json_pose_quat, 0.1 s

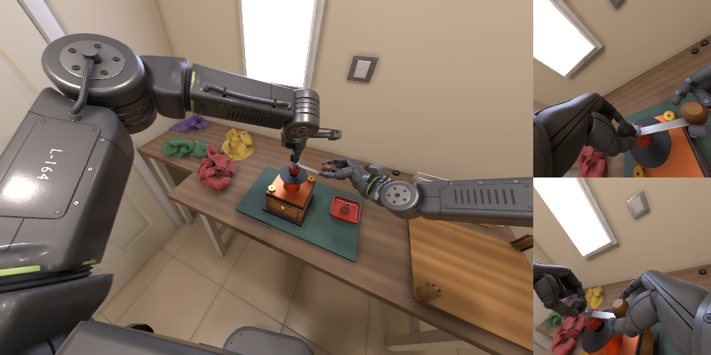R 545 -85 229, 22 91 -36, 97 -24 0, 18, tips 13 18 104, 13 61 105, 5 36 62, -8 34 56, -18 33 50. L 563 3 247, 0 0 -100, -99 -11 0, 12, tips 13 -23 104, 13 -55 105, 6 -38 53, -8 -36 47, -18 -35 43. Base. Camera 134 13 576, 70 13 -70, 18 -98 0
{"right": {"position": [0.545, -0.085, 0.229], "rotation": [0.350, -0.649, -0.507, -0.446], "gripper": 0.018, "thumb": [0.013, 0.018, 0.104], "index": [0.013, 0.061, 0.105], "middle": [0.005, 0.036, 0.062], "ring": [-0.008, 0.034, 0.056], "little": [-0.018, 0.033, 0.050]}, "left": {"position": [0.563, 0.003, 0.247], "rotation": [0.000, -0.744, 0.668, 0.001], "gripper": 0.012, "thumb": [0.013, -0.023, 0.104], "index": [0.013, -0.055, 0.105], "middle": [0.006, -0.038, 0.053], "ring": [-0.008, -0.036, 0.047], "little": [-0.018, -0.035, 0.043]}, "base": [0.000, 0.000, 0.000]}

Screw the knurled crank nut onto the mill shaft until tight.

{"right": {"rotation": [0.351, -0.649, -0.507, -0.446], "middle": [0.006, 0.036, 0.062], "ring": [-0.009, 0.034, 0.056]}, "left": {"position": [0.566, 0.004, 0.247], "gripper": 0.000, "thumb": [0.015, -0.035, 0.101], "index": [0.014, -0.045, 0.102]}}
